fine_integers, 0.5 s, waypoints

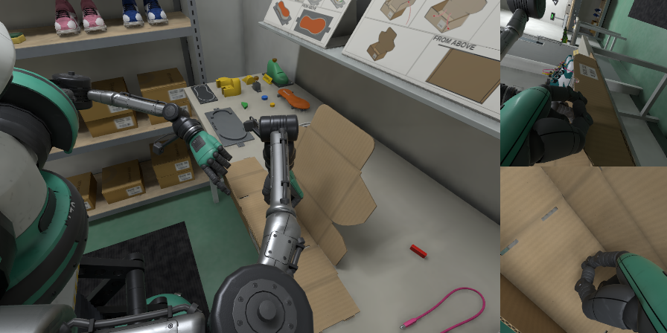R 474 0 891, -57 -17 -80, 80 11 -59, 0, tips 33 78 95, 28 108 122, 5 41 64, -10 37 59, -22 38 54. L 428 143 900, 55 -31 -78, 14 95 -28, 0, tips 33 -78 95, 28 -105 124, 5 -41 64, -10 -38 59, -22 -38 54. Base. Camera 305 -367 1371, 27 72 -64, 92 -38 -4
47412,3,89059,-17393,-20563,7511,0,3278,7826,9459,2844,10804,12221,549,4050,6414,-953,3717,5891,-2177,3772,5428,42767,14302,89996,637,25103,-4165,0,3299,-7772,9451,2849,-10461,12362,537,-4057,6358,-960,-3763,5859,-2175,-3753,5425,0,0,0

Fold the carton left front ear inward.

47150,-29,88448,-17205,-20432,7822,0,3292,7841,9448,3044,11358,12000,548,3974,6485,-955,3722,5873,-2164,3773,5426,41682,15738,89670,1409,25654,-3754,0,3288,-7793,9424,2853,-10949,12099,539,-4015,6400,-997,-3784,5907,-2127,-3773,5445,10,4,2
